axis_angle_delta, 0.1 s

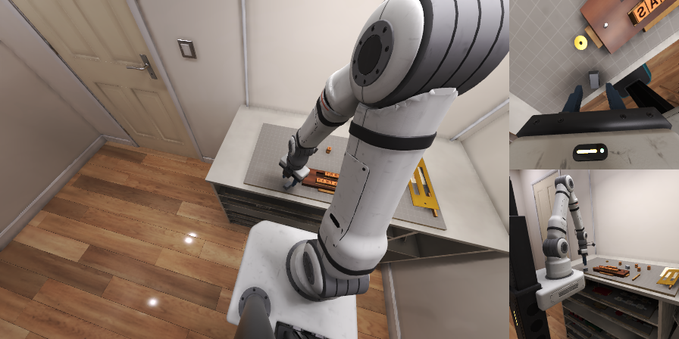R 374 114 932, 0 0 -100, -57 -82 0, 44. Base. Camera -9 168 1574, 52 14 -84, 26 -97 0

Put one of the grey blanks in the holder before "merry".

position: 0.0 0.0 -1.1; rotation: 0.37 -0.93 -0.06 0.1; gripper: 3.2
